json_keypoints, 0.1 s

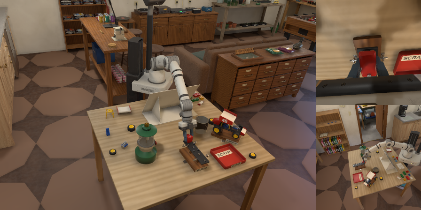R 505 -649 111, 24 -25 -94, 73 69 0, 35. Base. Camera 664 -1895 1148, -25 81 -54, 95 32 5
{"arm": {"points": [476.5, -618.9, 223.7, 485.0, -667.9, 111.1, 524.9, -630.0, 111.0]}, "base": [0.0, 0.0, 0.000]}

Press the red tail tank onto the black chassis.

{"arm": {"points": [476.5, -618.9, 218.4, 497.8, -655.9, 105.8, 512.3, -642.1, 105.8]}}
